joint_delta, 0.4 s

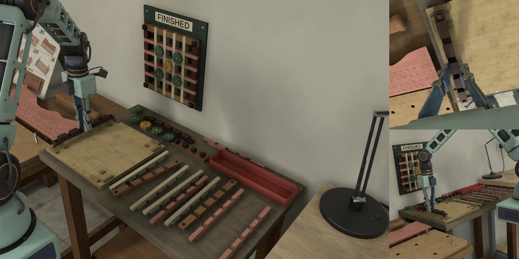R joints -25 31 9 100 -7 50 38, 451 268 54, 0 -1 -100, -1 -100 1, 19. Torso joints 321. Base. Camera -151 -636 725, 67 50 -55, 62 -78 5

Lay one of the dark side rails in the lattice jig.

R501503501502501494498492 B500500500
